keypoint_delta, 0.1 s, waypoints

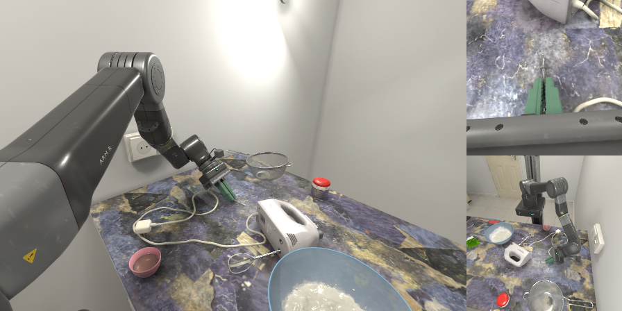R -2 439 629, 61 69 -39, -53 0 -85, 4. Camera 457, 0 40 91, 100 -1 0

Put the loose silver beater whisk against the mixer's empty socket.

R501465493498500497502500505
